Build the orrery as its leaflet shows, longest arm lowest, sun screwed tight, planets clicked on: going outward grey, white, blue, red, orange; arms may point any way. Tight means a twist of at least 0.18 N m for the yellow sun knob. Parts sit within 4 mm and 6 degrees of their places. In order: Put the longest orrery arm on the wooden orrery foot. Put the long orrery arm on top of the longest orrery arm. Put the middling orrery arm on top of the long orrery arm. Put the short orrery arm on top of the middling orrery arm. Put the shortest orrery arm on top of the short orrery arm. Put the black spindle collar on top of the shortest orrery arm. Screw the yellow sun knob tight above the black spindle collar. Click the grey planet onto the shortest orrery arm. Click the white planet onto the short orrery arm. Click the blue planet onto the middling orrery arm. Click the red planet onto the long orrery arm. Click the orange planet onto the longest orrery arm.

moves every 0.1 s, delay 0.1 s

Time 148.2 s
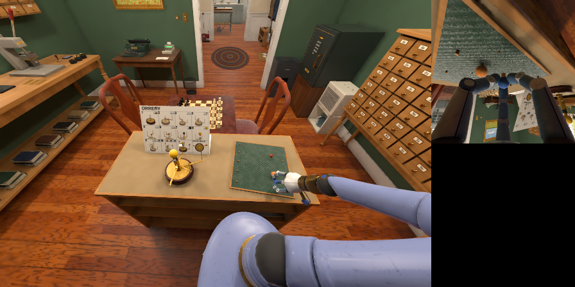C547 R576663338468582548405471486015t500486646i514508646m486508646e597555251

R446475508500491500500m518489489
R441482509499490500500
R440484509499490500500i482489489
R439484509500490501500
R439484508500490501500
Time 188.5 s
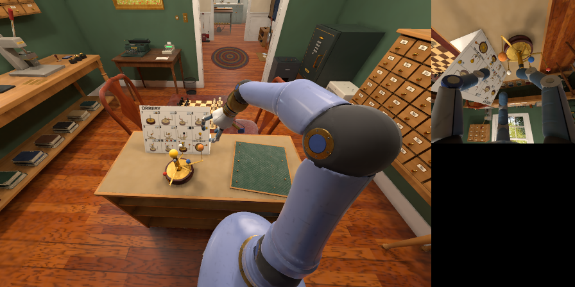C547 R495613372452586516429472435054t500465646i530517646m470518646e543537285

hold
hold
hold
hold
hold
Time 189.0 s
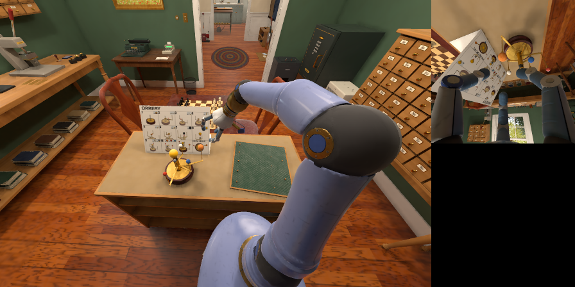C547 R495613372452586516429472435054t500465646i530517646m470518646e543537285

hold
hold
hold
hold
hold
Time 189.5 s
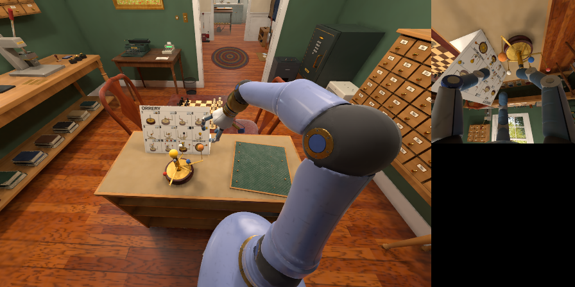C547 R495613372452586516429472435054t500465646i530517646m470518646e543537285

done
